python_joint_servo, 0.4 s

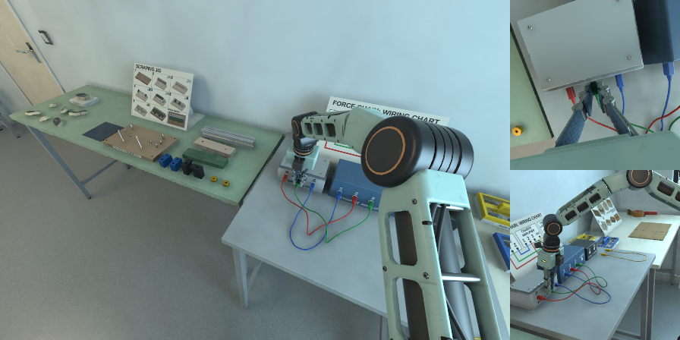R joints -34 54 19 68 -26 51 42, 526 453 918, 18 6 -98, 29 -96 0, 13. Torso joints 381. Base. Camera -20 189 1522, 54 49 -69, 67 -75 0
arm.servo_j([-0.599, 0.947, 0.323, 1.195, -0.453, 0.898, 0.738])
arm.gripper.move(0.013)
torso.move(0.381)
base.move(0.000, 0.000, 0.000)

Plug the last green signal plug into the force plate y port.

arm.servo_j([-0.605, 0.959, 0.316, 1.168, -0.458, 0.899, 0.737])
arm.gripper.move(0.000)
